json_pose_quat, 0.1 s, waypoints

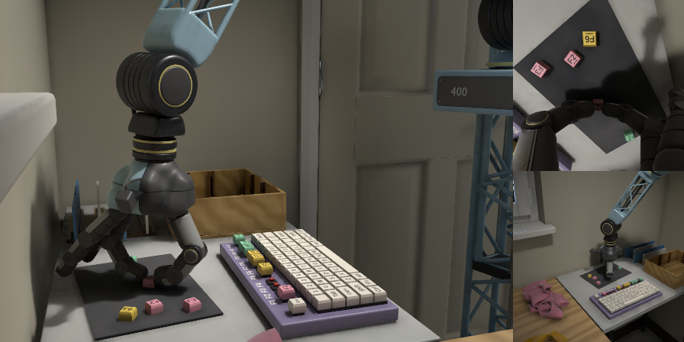R 790 -100 16, 5 -5 -100, 68 -73 8, 10, tips 0 -18 158, 30 118 162, 0 15 160, -30 119 162. Base. Camera 1053 587 306, -53 -82 -18, -84 54 0
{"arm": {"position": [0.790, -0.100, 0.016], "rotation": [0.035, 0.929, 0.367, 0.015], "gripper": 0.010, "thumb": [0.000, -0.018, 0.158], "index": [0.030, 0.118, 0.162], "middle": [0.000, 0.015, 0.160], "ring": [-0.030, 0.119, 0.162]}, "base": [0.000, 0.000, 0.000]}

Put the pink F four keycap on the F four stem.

{"arm": {"position": [0.790, -0.100, 0.026], "gripper": 0.000, "thumb": [0.000, -0.013, 0.155], "index": [0.030, 0.110, 0.168], "middle": [0.000, 0.006, 0.156], "ring": [-0.030, 0.111, 0.168]}}
